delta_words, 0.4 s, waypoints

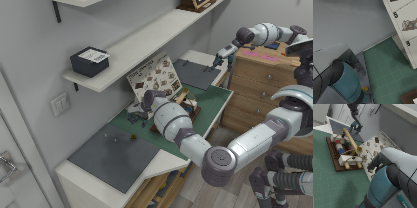R 401 821 1366, -17 98 -6, -93 -18 -31, 85, tips 21 -14 152, 22 129 153, 9 54 93. L -110 938 996, 0 100 -1, 91 0 -42, 27, tips 21 -25 153, 22 -91 155, 9 -55 93. Base. Camera 1034, 0 63 78, 100 1 0

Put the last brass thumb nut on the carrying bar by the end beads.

R right 0 tipaway 0 close 1t500500500i500500500m500500500 L left 29 down 21 near 32 ccw 1t500500500i500500500m500500500 B500500500
